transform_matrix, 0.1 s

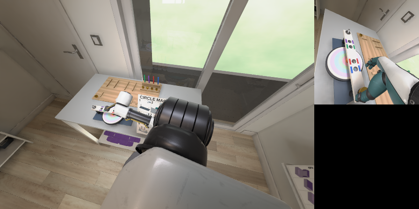R 416 -376 920, -1 0 -100, 87 -50 -1, 86, tips 16 -7 123, 24 94 125, 6 94 125, -10 41 66, -21 39 60. Base. Head -67 53. Camera 17 -72 1549, 23 -55 -80, -92 -39 0
matrix: 0.500 0.866 -0.006 0.416 0.866 -0.500 0.003 -0.376 -0.001 -0.006 -1.000 0.920; gripper: 0.086; thumb: 0.016 -0.007 0.123; index: 0.024 0.094 0.125; middle: 0.006 0.094 0.125; ring: -0.010 0.041 0.066; little: -0.021 0.039 0.060
base: 0.000 0.000 0.000
head: -1.170 0.926

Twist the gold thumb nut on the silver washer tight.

matrix: 0.500 0.866 -0.003 0.430 0.866 -0.500 -0.001 -0.384 -0.002 -0.002 -1.000 0.921; gripper: 0.077; thumb: 0.015 0.002 0.124; ring: -0.010 0.041 0.065; little: -0.022 0.039 0.059
head: -1.169 0.926
